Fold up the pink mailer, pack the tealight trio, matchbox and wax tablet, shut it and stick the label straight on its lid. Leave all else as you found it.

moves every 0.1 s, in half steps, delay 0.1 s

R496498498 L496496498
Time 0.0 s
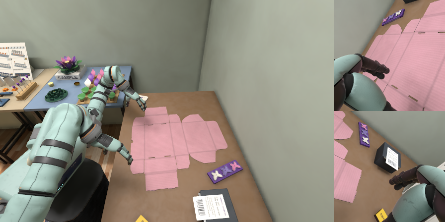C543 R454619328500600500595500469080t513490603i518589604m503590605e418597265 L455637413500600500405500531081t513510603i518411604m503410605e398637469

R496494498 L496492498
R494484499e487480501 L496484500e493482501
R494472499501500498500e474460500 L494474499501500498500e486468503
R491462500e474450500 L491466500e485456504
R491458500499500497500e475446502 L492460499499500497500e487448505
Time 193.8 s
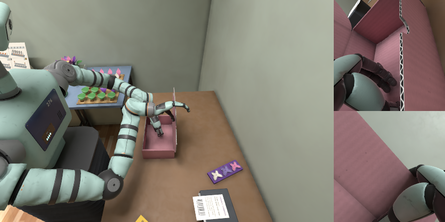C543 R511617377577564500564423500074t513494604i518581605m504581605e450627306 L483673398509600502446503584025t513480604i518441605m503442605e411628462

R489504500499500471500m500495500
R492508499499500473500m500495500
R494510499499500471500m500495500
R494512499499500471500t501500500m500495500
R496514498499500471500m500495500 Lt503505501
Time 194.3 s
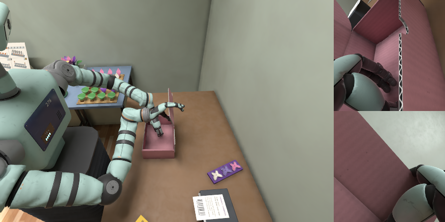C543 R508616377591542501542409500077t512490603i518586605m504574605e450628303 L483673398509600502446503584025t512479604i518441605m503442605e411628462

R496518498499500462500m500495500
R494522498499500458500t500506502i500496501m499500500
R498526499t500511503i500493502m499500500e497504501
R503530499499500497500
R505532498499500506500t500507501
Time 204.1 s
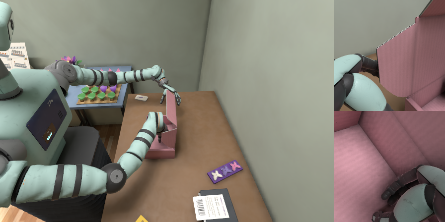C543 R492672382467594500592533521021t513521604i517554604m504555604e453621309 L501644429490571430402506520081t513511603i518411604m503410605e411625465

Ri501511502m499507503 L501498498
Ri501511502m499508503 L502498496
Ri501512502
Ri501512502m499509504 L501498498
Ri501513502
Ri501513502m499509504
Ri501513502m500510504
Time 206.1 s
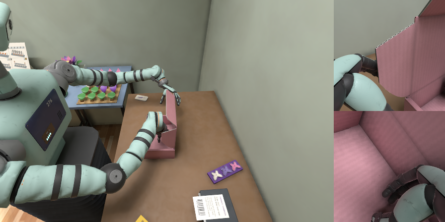C543 R491672382467594500592533521025t513520605i518558605m503557605e453621309 L499644429490571430402506520081t513511603i518411604m503410605e407625466

Ri501515502m500514503 L438500497500496491500
L440504483502496490500
R502512496 L446508468503496488500
L459506454501496487500i501503501
Ri501515501m500513503 L476502446501496487500
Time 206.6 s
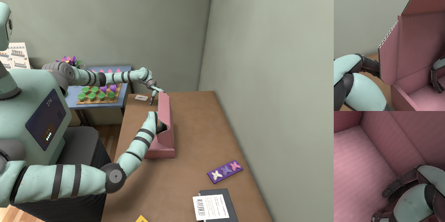C543 R491672382467594500592532521026t513520605i518558606m503559605e453621309 L484646425501573431402515515081t513511603i516407603m503410605e389630468

L495502441499496487500i503505502e483534473
L510500441498494484500e498540464
L522500444500494485500i503504502e510538463
L532502451500496485500i503503501
L537504459499496487500
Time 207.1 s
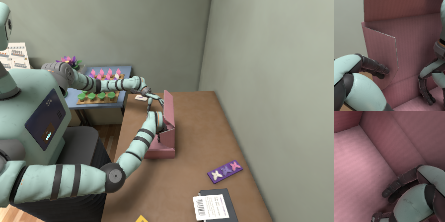C543 R491672382467594500592532521026t513520605i518559606m503559605e453621309 L485646411515571432405529509081t513511603i518413605m503410605e389640460

L537506470498496488500i502500500
L528506481500496491500i500497499
L515502491i499497499
hold
Ri502514501m500512503
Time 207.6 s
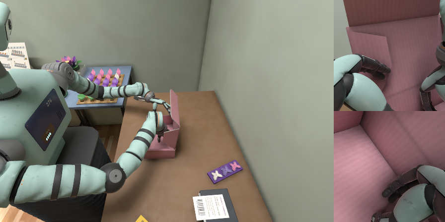C543 R491672382467594500592532521026t513520605i518559606m503559605e453621309 L492647406523569432407536506081t513511603i519412604m503412605e392643454

Li499499500m501497500
hold
Lm501496499
Ri502514500
Rm499511503
L489496510500504504500
L469492526502508512500m500496499
Ri501512501 L464492539501510518500
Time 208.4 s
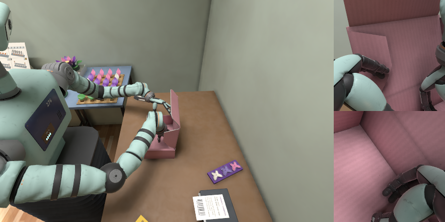C543 R491672382467594500592532521027t513520605i518561605m503559605e453621310 L489647408520570432406534508081t513511603i518411604m504410605e390641458

Ri501511501 L467494547501510518500m499500500
Rm500511503 L477496547502508516500m500502501
Ri501510502 L491496542500506515500
L500498535499504513500
R500512496i500510502 L504498532500504509500m500501500
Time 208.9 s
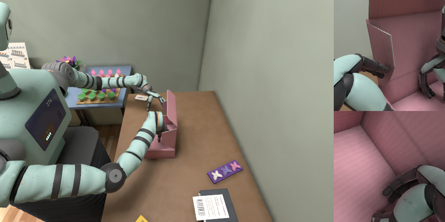C543 R491672382467594500592532521027t513520605i518560605m503559605e453621309 L482646420504572431403520514081t513511603i518411604m504410605e388632467

R482488492500498500500 L494494530515504505500e499478517
R456450490501498498500i500509501 L477490529537502501500
R440422483502496494500i500498500m500503501 L467486510548502501500
R432412475501494492500i500491499m500492498 L469482482550504500500
R442412462501494492500i500491499m500490498 L481484459548504499500e533464514
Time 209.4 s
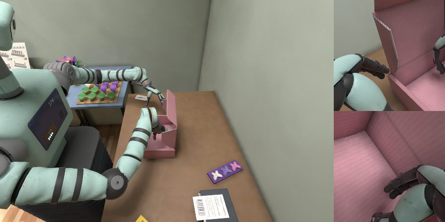C543 R482660380471596500593528523035t513520605i518567607m503569608e455622301 L478645426500588453403511521081t513511603i518411604m504410605e387621475

R463414449501494492500i500494499m500492498 L497488446548504499500e560476502
R488438427500492491500 L506490441550504500500e580480491
R506468407500492491500m500498499 L508490442548502501500e589486480
R509486393501494492500 L505490459533502499500e565492480
R512492387501494492500 L499492482513502499500
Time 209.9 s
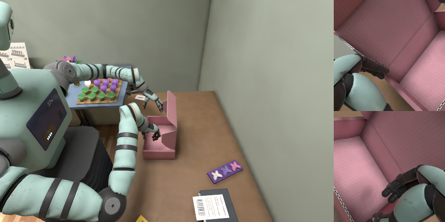C543 R478644362481598499594519530026t513520605i518559606m503559606e456620280 L478643414500600496404500526081t513511603i518411604m504410605e406616472

R511492389500494491500
R510494391500494491500
R513496390500492491500 L498498499
R513498390500492489500
R513498390500494489500e435500409
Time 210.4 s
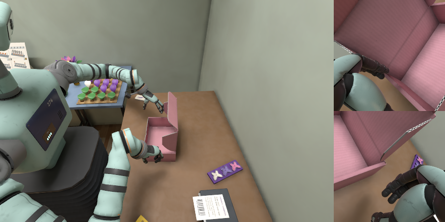C543 R482643332490599500593510536026t513520605i518559606m503559605e444620252 L478643413500600499404500527081t513511603i518411604m504410605e406616472

R513496390500494489500e429496417
R514496393500494489500e427488422
R513496394500494489500e426480429
R508496425499496493500e448484454
R502496470 L498498499
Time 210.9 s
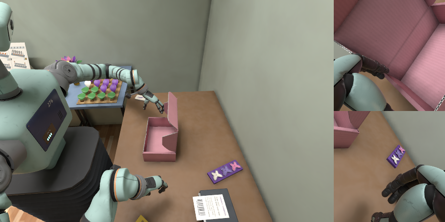C543 R486643302500600500591500541026t513520605i518559606m503559605e425617231 L478643413500600499404500527081t513511603i518411604m504410605e406616472

hold
hold
hold
hold
R496498498
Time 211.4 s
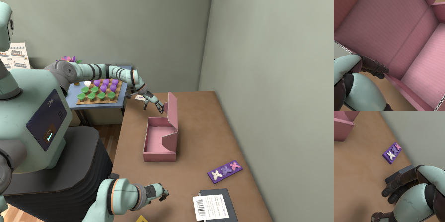C543 R487643301500600500591500542026t513520605i518559606m503559605e425617231 L478643413500600499404500527081t513511603i518411604m504410605e407616472

R494498498 L496496500
hold
hold
R537494514504522500500t500499500m500501500
R578490527509544500500t500494500i500506500m500506500
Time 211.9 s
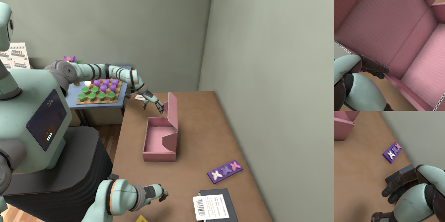C543 R487643301500600500592500539026t513520605i518559606m503559605e428617233 L478643413500600499404500527081t513511603i518411604m504410605e406616472

R592488533509552500500t500488500i500511500m500512500
R592488535509552500500t500484500i500516500m500516500
R590488535509552500500t500482500i500517500m500518500
R588486534510554498500t500485500i500514500m500514500
R588486534508554497500
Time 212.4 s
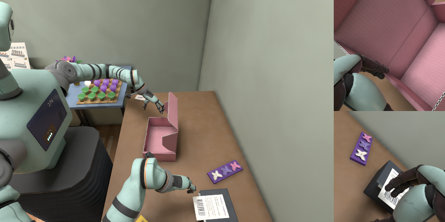C543 R513640310501600509600500491063t513502605i518578606m503578606e447618254 L478643413499600499404500527081t513511603i518411604m504410605e406616472

R582488531508548497500
R549492519505530498500
R515496506
hold
hold
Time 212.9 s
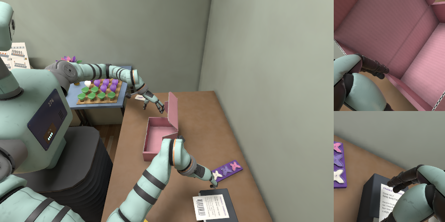C543 R527639316504599513593501463075t513495605i518583606m503583606e454617266 L478643413499600499404500527081t513511603i518411604m504410605e406616472

L496496498
hold
R501496498
hold
hold
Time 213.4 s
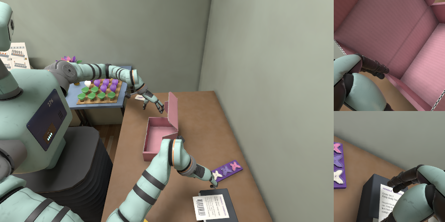C543 R527639316505599513593500464075t513495605i518583606m503583606e454616266 L478643413500600499404500527081t513511603i518411604m504410605e406616473

hold
R497498497
R498498495 B500500501
R497496492501502498500 B500500503
R495496487 B500501505
R495498482500502500500 B500501506
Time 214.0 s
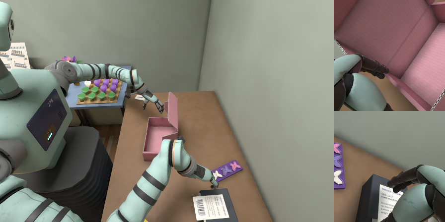C543 R528639316506599513593500463075t513495605i518583606m503583606e454617265 L477643414500600499404500526081t513511603i518411604m504410605e405616473

R493498482499504502500 B500501508
R492496477500504500500 B500501510
R492496473500504500500 B500501511
R493498471500506500500 B500501512
R492498468500506500500 B500501513
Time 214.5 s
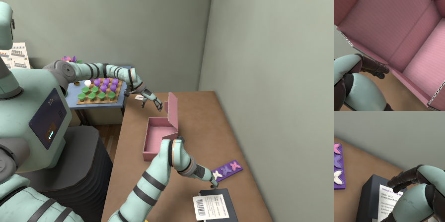C543 R527639316505599513593500463075t513495605i518583606m503583606e455617265 L475643418500600499403500523081t513511603i518411604m504410605e400616475

R490496463500506500500 B501502515
R489496460500506500500 B501502517
R490498458500506500500 B500502517
R488498458500508500500 B500502518
R488496453500508500500 B500502520
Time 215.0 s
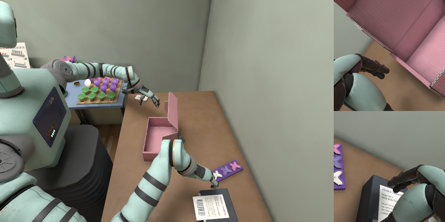C543 R528639315505599514593500463075t513495605i518583606m503583606e457618263 L471643425500600499401500517081t513511603i518411604m504410605e392616477

R488496451500508500500 B500502521
R487498451498508499500 B500502521
R487498449497510501500 B500502521
R486498448499510502500 B500502522
R486498446500508500500 B500502523
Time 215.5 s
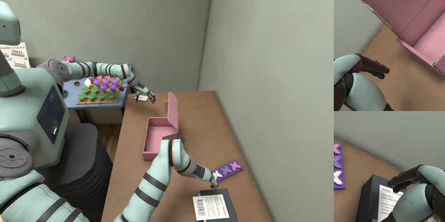C543 R527639316505599513593500463075t513495605i518583606m503583606e458618262 L464643434500600499400500509081t513511603i518411604m504410605e381616480

R487496444500508500500 B500503524
R485496443500510500500 B501503524
R484498445500510500500 B501502524
R487498444500510500500 B500502524
R488498442500510500500 B500503524
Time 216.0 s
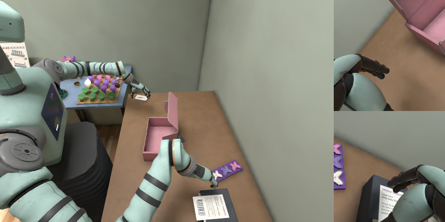C543 R528639316506599513593500464075t513495605i518583606m503583606e460616260 L456643444500600499400500499081t513511603i518411604m504410605e369616481

R485496443499510502500 B500503523
R484496445499510502500 B500502523
R486498446500508500500 B500502523
R488498447500508500500 B500503523
R487498449500510500500 B500502522
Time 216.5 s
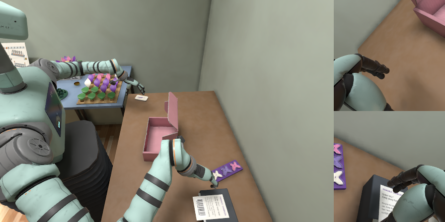C543 R528639316505599514593500464075t513495605i518583606m503583606e461613259 L446643452500600499400500490081t513511603i518411604m504410605e357616482

R487498451498510499500 B500502521
R488498451497508501500 B501502521
R487496455499508502500 B501502520
R488496458500508500500 B500502519
R490496458500506500500 B500502518
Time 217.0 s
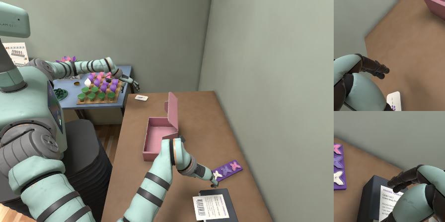C543 R528639316505599513593500464075t513495605i518583606m503583606e462609258 L438643459500600499402500482081t513511603i518411604m504410605e346616481

R489496460500506500500 B500502516
R490498463498506499500 B500502515
R492498468500506500500 B500501514
R493498471500506500500 B500501513
R494498473 B500501511
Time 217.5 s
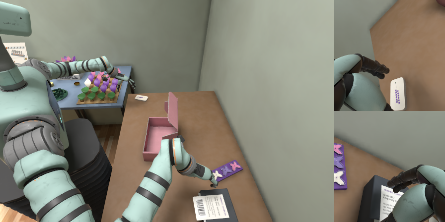C543 R528639317505599514593500464075t513495605i518583606m503583606e461606257 L431643464500600499403500477081t513511603i518411604m504410605e339616480

R492496477500504500500e487502490 B500501510
R494496480 B500501509
R494498484498504499500 B500501507
R495498487 B500501505
R497496492 B500500503
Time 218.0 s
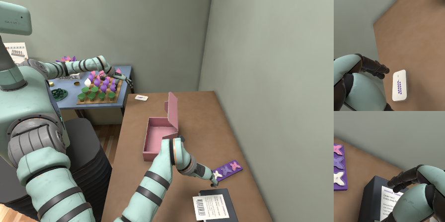C543 R528639317506599513593500464075t513495605i518583606m503583606e461605258 L427643466500600499404500473081t513511603i518411604m504410605e335616480

R498496495 B500500502
hold
hold
hold
R536510522503524499500
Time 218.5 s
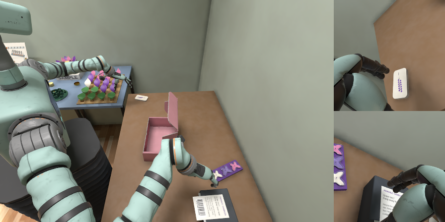C543 R528639317505599513593500464075t513495605i518583606m503583606e461605258 L427643466500600499404500473081t513511603i518411604m504410605e334616480

R576522546503548497500e574538591
R593524558504554495500e575550618
R592526559504554495500
R585530556505556493500
R576540555503552493500
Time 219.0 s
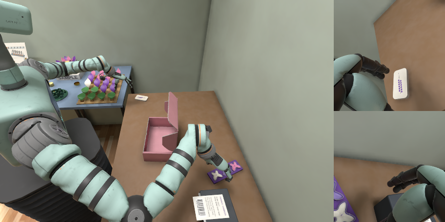C543 R552647331514598512565501424075t513495605i518583606m503583606e479615289 L427643466500600499404500473081t513511603i518411604m504410605e334615480

R564560549501536494500
R550570541500518496500
R529544523
R508512508502502496500
hold
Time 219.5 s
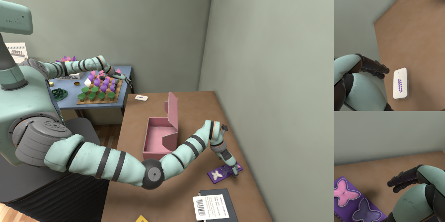C543 R564660340517598510550500414075t513495605i518583606m503583606e484616310 L427643467500600499404500473081t513511603i518411604m504410605e334615480

hold
hold
hold
hold
R496496500
hold
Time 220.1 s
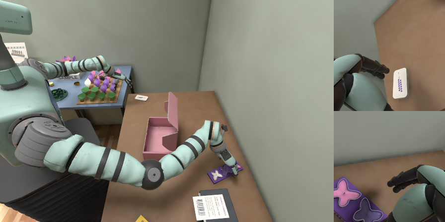C543 R563660340518598510550500414075t513495605i518583606m503583606e484616310 L427643466500600499404500473081t513511603i518411604m504410605e334615480

hold
hold
R499518497
R500540496
R499544497
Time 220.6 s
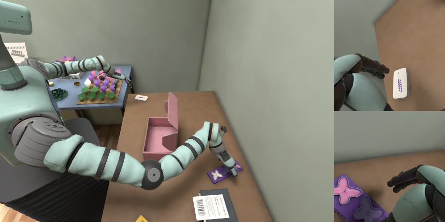C543 R563665340518598510550500413075t513495605i518583606m503583606e483618310 L426643466500600499404500473081t513511603i518411604m504410605e334615480

R498542499t500502500i499499500m500498500
R496536498t500504500i499497500m500497500
R497524497
R498512499t500499500i500501500m500500499
Rt500506501i500497500m500498500
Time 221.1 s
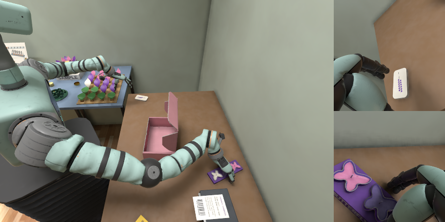C543 R563673339518598510550500413070t513498605i517581606m503581605e482620313 L426643466500600499404500473081t513511603i518411604m504410605e334615480

Rt500514501i500492501m500494501
Rt500515501i500491501m500493501
R498500499t501518499i500489500m500491500
Rt501517498i500489500m500490500
Rt501516497i500488499m500490500
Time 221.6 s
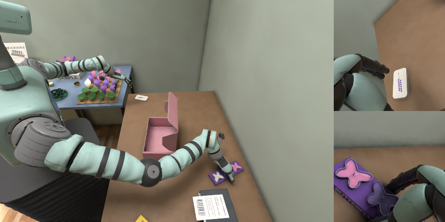C543 R563674339518598510550499413050t513512606i518574607m504576605e482620313 L426643466500600499404500473081t513511603i518411604m504410605e334615480

Rt501516497i500484499m500491500
Rt501517496i499482498m500491500
Rt502520495i499481497m500489499
Rt502521495i499481497
Rt503523495
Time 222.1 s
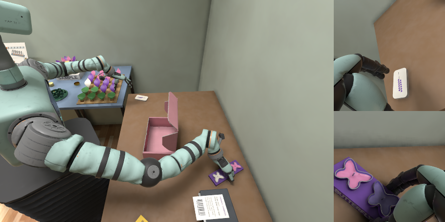C543 R563674339518598510550499413048t512511605i518571606m504572604e482620313 L426643466500600499404500473081t513511603i518411604m504410605e334615480

R497492501t503521496i500484498m500493500
R496450500t503519496i500486498
R495404496t502518497i500487499m500495500e511476470
R481386483500498500500t501516498i499489499m500496500e507474453
R464390471500492500500t501514498i499490499e499484436
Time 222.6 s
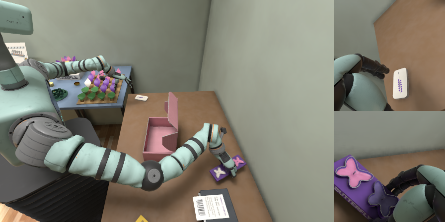C543 R562657338518598510551500414048t513510605i518571605m504571605e483616306 L427643466500600499404500473081t513511603i518411604m504410605e334615480

R447406457500476500500t501513499m500497500
R429426447499464502500i500491500
R414450443499458502500
R401472442499456502500t501517498i500490500
R396484444501458503500t501519497i499487499m500495499
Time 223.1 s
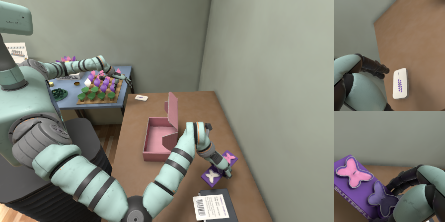C543 R542641325515598516576499435049t513510605i518572606m504572605e473612274 L427643466500600499404500473081t513511603i518411604m504410605e334616480

R394492448498458504500t501521496i499486498m500494499
R393496451498456504500i499485498e405474402
R400498454499458502500
R437496470499474502500t501518497i500487499
Rt501516497i500488499m500495499
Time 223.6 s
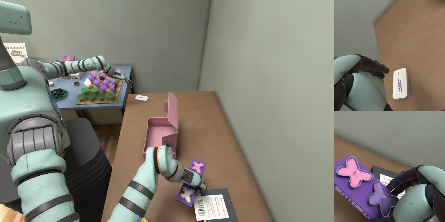C543 R517640313508598520594499465048t513511605i517571605m503571605e449607250 L426642466500600499404500473081t513511603i518411604m504410605e334616480

R498498499t501515498i500489499m500496499
Rt501514498
Ri500490500
R496496500
R497496503t501515498 B500500498
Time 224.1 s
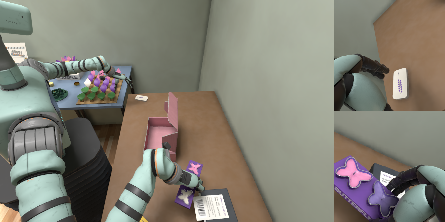C543 R517640313507598519594500466048t513510604i518572606m503571605e449607250 L427643466500600499404500473081t513511603i518411604m504410605e334616480

R500496504500498500500t501517498i500488499 B500501496
R503496508t501518498i500487499m500495500 B500501495
R503496512500498500500t501519497 B500501494
R505496513500496500500 B500502493
R507496514501496498500 B500502491
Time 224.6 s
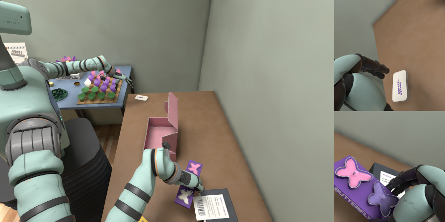C543 R517640313507598519594500466048t513510605i518571606m503571605e449607251 L429643466500600499403500475081t513511603i518411604m504410605e337616481

R505496518501496498500 B500502490
R506496520500496500500 B500503489
R508496521500494500500t501517497m500495499 B500503488
R509496524500494500500 B500503486
R510496526503494499500 B500503485
